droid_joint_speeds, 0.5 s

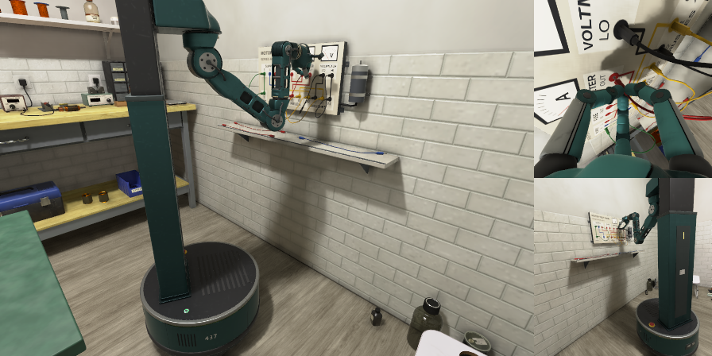R joints -7 46 134 22 -89 -155, 558 180 1117, 54 61 -57, -71 -3 -70, 3, tips 0 -7 151, 10 6 152, -9 5 152. Torso joints 518. Base. Camera -40 -1054 1133, 30 88 -37, 95 -32 1

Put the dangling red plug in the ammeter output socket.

[-0.05, 0.00, -0.15, -0.05, 0.13, -0.05, 1.00, 0.000, 0.000, 0.000, 0.000, 0.000, 0.000, 0.000, 0.000, 0.000, 0.000, 0.000, 0.000, 0.000]
